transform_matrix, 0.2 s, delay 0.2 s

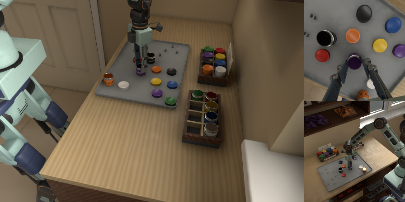R 478 250 53, 1 0 -100, 63 -77 1, 42. Base. Camera 613 -589 637, -7 72 -69, 99 12 3
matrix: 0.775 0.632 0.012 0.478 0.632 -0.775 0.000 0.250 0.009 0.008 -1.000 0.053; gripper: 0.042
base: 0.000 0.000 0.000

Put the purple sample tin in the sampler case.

matrix: 0.775 0.632 0.011 0.482 0.632 -0.775 0.000 0.243 0.009 0.007 -1.000 0.064; gripper: 0.033
